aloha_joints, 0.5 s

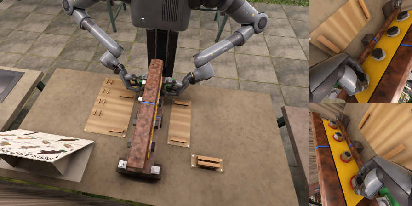R joints -16 67 -43 137 57 -14 107, 328 -60 114, 1 100 0, 59 0 -80, 29, tips 15 22 123, 25 68 124, 6 68 124, -13 41 58. L joints -17 63 -34 138 70 -32 107, 333 63 116, -1 -100 -1, -40 0 92, 26, tips 18 -24 123, 25 -64 124, 6 -68 124, -13 -41 58. Torso joints 707. Base. Camera 840 87 795, -51 -8 -86, -15 99 0
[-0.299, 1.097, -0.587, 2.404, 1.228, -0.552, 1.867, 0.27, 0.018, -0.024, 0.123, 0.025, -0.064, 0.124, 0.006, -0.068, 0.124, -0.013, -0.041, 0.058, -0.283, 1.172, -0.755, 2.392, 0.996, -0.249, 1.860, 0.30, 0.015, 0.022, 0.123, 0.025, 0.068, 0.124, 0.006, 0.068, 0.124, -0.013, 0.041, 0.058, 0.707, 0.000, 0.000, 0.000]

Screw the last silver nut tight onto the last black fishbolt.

[-0.199, 1.174, -0.929, 2.291, 1.081, 0.180, 1.289, 0.12, 0.019, -0.054, 0.112, 0.024, -0.053, 0.121, 0.006, -0.054, 0.118, -0.013, -0.042, 0.057, 0.118, 1.171, -0.717, 2.242, 1.858, -0.951, 2.321, 0.15, 0.020, 0.052, 0.114, 0.024, 0.052, 0.119, 0.006, 0.056, 0.119, -0.013, 0.042, 0.057, 0.706, 0.000, 0.000, 0.000]
